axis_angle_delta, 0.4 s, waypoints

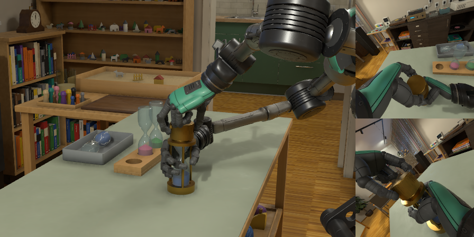R 492 -108 83, -23 95 -20, 97 24 7, 20, tips 17 29 122, 21 81 126, 6 48 125, -13 63 121, -27 74 109. L 498 -139 159, 4 -36 -93, -99 -13 0, 50, tips 16 -14 124, 24 -79 125, 6 -79 125, -10 -40 63, -21 -39 58. Base. Camera 522 1044 477, -1 -97 -24, -100 1 1

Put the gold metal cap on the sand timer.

right position: -0.2 -0.1 -0.1; rotation: -0.04 0.07 1.00 3.8; gripper: 0.6; thumb: 0.0 0.6 -0.1; index: 0.0 -0.1 0.0; middle: -0.1 -1.1 -0.6; ring: 0.0 0.1 0.0; little: 0.0 0.0 0.0
left position: 0.2 0.0 -0.1; rotation: 0.00 0.02 -1.00 36.5; gripper: 3.5; thumb: 0.0 -1.8 -0.3; index: -0.1 1.1 -0.1; middle: 0.0 1.2 -0.2; ring: 0.0 0.0 -0.4; little: 0.1 0.0 -0.3
base: 0.0 0.0 0.0
